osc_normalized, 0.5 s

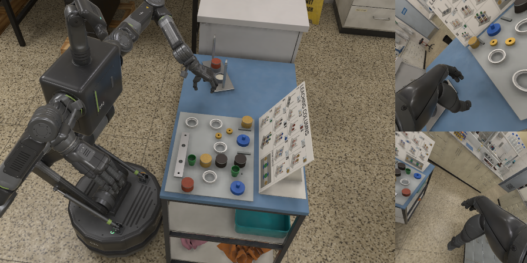R 301 -399 427, 0 0 -100, 100 0 0, 96, tips 15 -12 123, 21 106 124, 4 106 125, -13 107 122, -28 104 102. L 365 377 108, -3 7 -100, -98 -22 1, 60, tips 15 -9 124, 23 -84 125, 6 -84 125, -10 -40 66, -22 -39 60. Base. Camera 708 -855 1283, -18 63 -76, 95 32 3

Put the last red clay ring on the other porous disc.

[0.002, -0.001, -0.001, 0.000, 0.000, 0.000, -1.00, 0.000, 0.000, 0.000, 0.000, 0.000, 0.000, 0.000, 0.000, 0.000, 0.000, 0.000, 0.000, 0.000, 0.000, 0.000, 0.144, -0.720, -0.018, -0.036, -0.008, -0.217, -0.25, 0.000, 0.000, 0.000, 0.000, 0.000, 0.000, 0.000, 0.000, 0.000, 0.000, 0.000, 0.000, 0.000, 0.000, 0.000, 0.000, 0.000, 0.000]
